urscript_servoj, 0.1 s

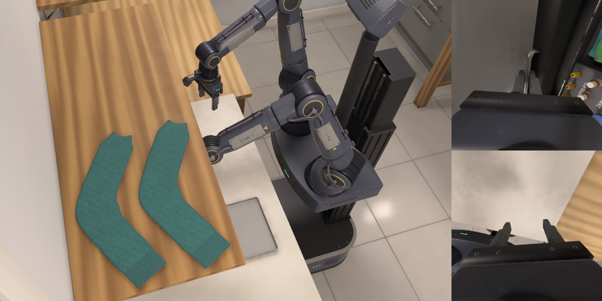R joints -25 12 -18 104 -17 68 -6, 407 -215 172, 0 1 -100, 35 -94 -1, 69. L joints -49 43 -52 88 -13 -1 -63, 701 119 261, 91 0 -41, -41 0 -91, 10. Torso joints 462. Base. Camera 724 866 1466, -20 -54 -82, -95 30 3
servoj([-0.4302, 0.2080, -0.3118, 1.8204, -0.2999, 1.1790, -0.1068]) # right
rq_move(96) # right
servoj([-0.8626, 0.7580, -0.9049, 1.5282, -0.2196, -0.0198, -1.1039]) # left
rq_move(232) # left
set_torso([0.462])
set_base([0.000, 0.000, 0.0000])

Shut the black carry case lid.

servoj([-0.4304, 0.2075, -0.3117, 1.8213, -0.3003, 1.1784, -0.1063]) # right
servoj([-0.8637, 0.7508, -0.9029, 1.5364, -0.2173, -0.0229, -1.1007]) # left
rq_move(239) # left
